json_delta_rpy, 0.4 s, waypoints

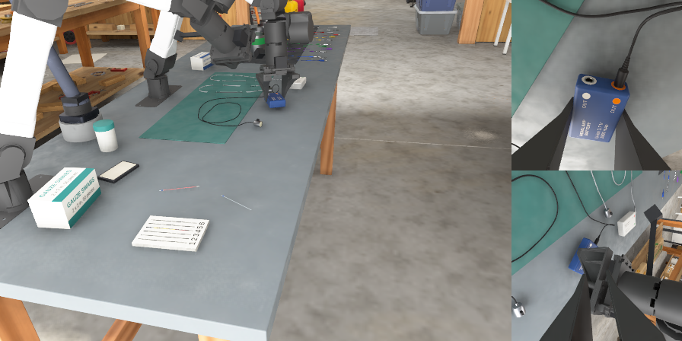R 345 178 141, 28 71 -65, 4 67 74, 20. L 431 262 25, 6 -17 -98, 90 44 -2, 44. Camera 666 -791 403, -24 84 -49, 97 25 -5

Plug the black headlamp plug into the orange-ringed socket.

{"right": {"position": {"x": -1.0, "y": -1.3, "z": -0.7}, "rotation": {"roll": -0.1, "pitch": 0.1, "yaw": 0.0}}, "left": {"position": {"x": 0.6, "y": -0.2, "z": -7.0}, "rotation": {"roll": 1.4, "pitch": -0.8, "yaw": -3.7}, "grip": 0.46}}
